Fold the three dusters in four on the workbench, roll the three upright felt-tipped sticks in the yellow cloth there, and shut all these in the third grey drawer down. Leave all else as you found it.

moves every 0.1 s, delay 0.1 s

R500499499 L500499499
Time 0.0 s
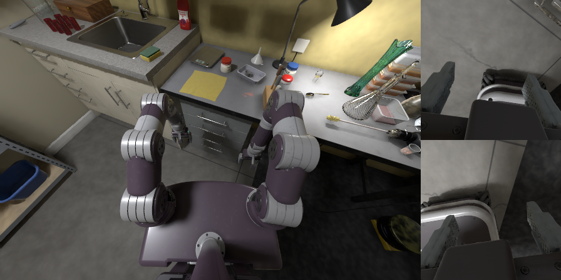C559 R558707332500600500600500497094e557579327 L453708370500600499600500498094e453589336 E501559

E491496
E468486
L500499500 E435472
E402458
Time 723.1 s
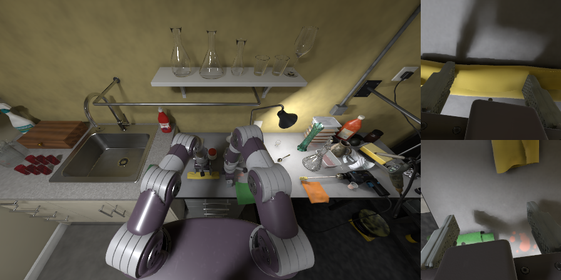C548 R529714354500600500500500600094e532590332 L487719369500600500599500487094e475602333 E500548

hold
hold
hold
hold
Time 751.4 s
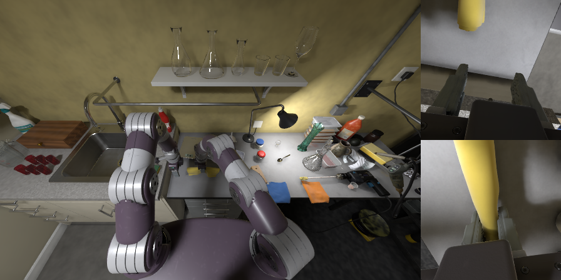C548 R488710369500600500500500600021e509600328 L451692357501600500501500400061e451572326 E500548

hold
hold
hold
hold
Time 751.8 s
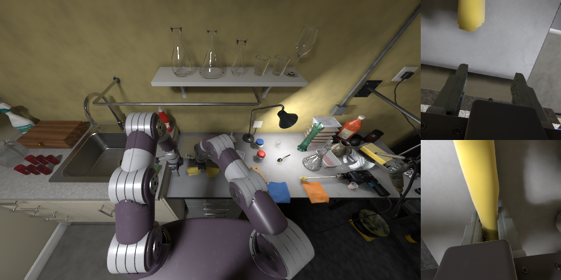C548 R488710369500600500500500600021e509600328 L451692357501600500501500400061e451572326 E500548

hold
hold
hold
hold
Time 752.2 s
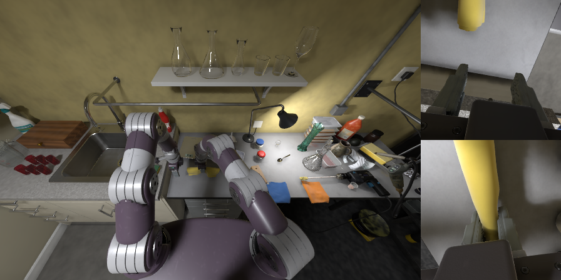C548 R488710369500600500500500600021e509600328 L451692357501600500501500400061e451572326 E500548

hold
hold
hold
hold
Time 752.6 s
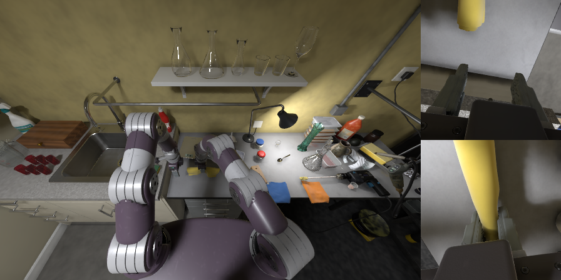C548 R488710369500600500500500600021e509600328 L451692357501600500501500400061e451572326 E500548

hold
hold
hold
hold
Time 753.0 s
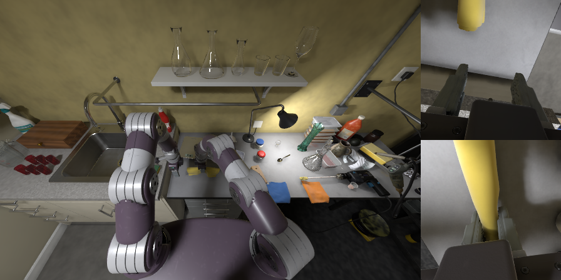C548 R488710369500600500500500600021e509600328 L451692357501600500501500400061e451572326 E500548

hold
hold
hold
hold
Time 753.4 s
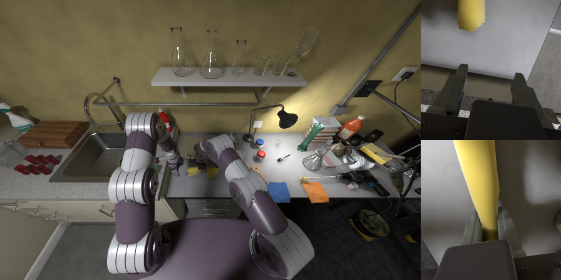C548 R488710369500600500500500600021e509600328 L451692357501600500501500400061e451572326 E500548

hold
hold
hold
hold
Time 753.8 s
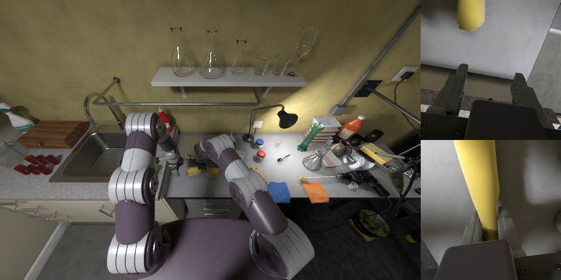C548 R488710369500600500500500600021e509600328 L451692357501600500501500400061e451572326 E500548

hold
hold
hold
hold
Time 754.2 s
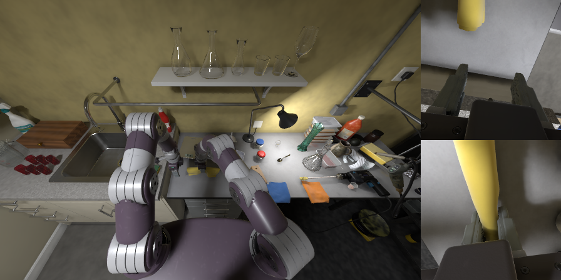C548 R488710369500600500500500600021e509600328 L451692357501600500501500400061e451572326 E500548

hold
hold
hold
hold
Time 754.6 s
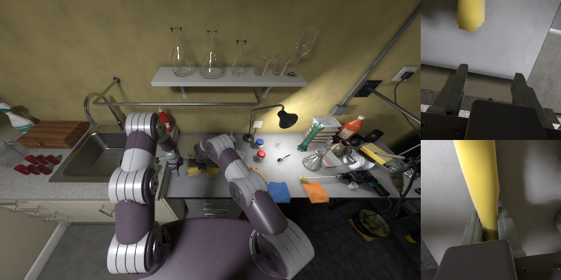C548 R488710369500600500500500600021e509600328 L451692357501600500501500400061e451572326 E500548

hold
hold
hold
hold
